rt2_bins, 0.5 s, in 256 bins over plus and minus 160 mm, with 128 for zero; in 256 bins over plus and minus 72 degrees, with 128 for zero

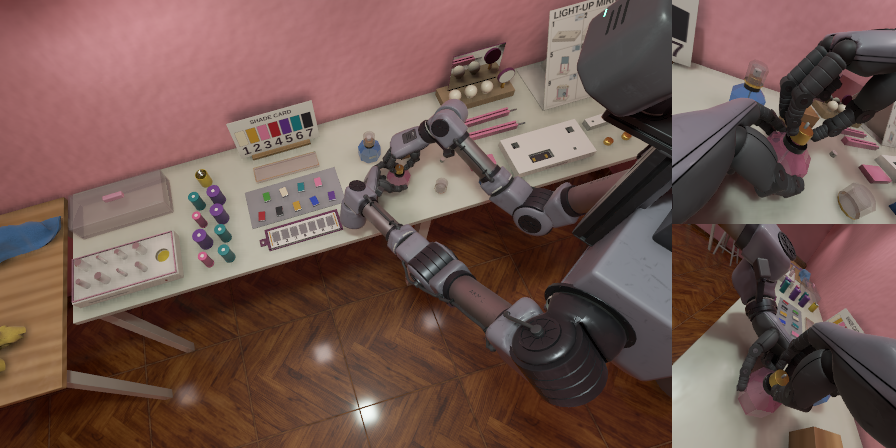R 568 -100 90, 6 9 -99, 65 76 11, 20, tips 14 29 124, 22 65 125, 5 64 125, -11 40 63, -27 38 56. L 570 -100 37, -41 -78 -47, -89 46 0, 61, tips 15 -8 124, 24 -85 125, 5 -84 125, -12 -42 56, -28 -39 51. Base. Camera 164 462 1148, 36 -26 -90, -72 -69 -9

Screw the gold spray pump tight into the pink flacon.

0 128 128 128 128 128 194 187 128 125 128 128 129 128 128 129 128 128 128 129 128 128 129 128 128 128 128 128 128 133 128 128 128 128 128 128 128 128 128 128 128 128 128 128 128 128 128 128
